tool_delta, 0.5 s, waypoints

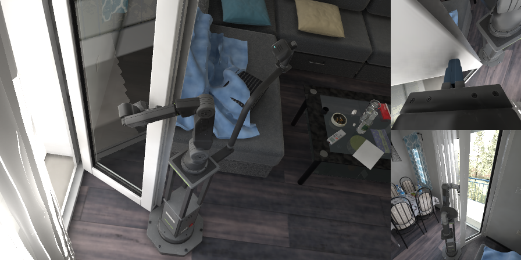R 13 1382 1028, 61 67 42, 30 29 -91, 0. Camera 2531, 12 81 57, 99 -15 0

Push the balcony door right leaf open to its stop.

R557427582514490504500
